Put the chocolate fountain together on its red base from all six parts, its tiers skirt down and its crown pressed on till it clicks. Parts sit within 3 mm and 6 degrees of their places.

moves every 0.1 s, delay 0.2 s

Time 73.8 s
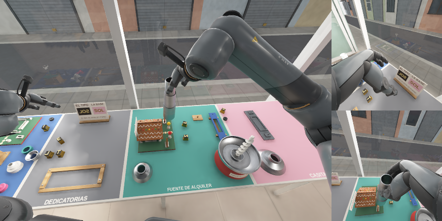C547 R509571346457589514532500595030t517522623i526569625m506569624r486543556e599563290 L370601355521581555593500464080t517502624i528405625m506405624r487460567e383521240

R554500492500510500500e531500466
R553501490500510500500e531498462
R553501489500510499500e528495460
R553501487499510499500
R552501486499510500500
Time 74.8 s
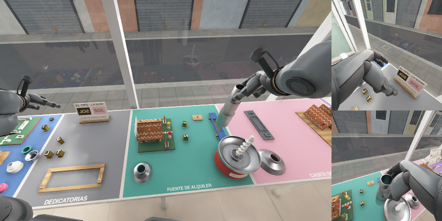C547 R567572336465589530565501576030t517522623i526569625m506569624r486543556e630556247 L370601355521581555593500464080t517502624i528405625m506405624r487460567e383521240

R545500480499509500500e500523463
R540500482499508500500
R530501487500507500500
R518500492
hold
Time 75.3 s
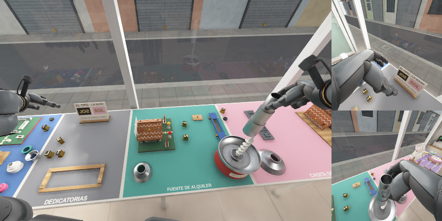C547 R590573326470589534576501565030t517522623i526569625m506569624r486543556e631563224 L370601355521581555593500464080t517502624i528405625m506405624r487460567e383521240

hold
R499499500500501499500
R500499500
hold
hold
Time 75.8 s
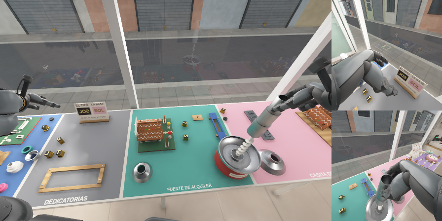C547 R593573324471589535578500563030t517522623i526569625m506569624r486543556e630566221 L370601355521581555593500464080t517502624i528405625m506405624r487460567e383521240

hold
R500499499499500500500
R500500499
R500501499499500499500
R500503499499500499500
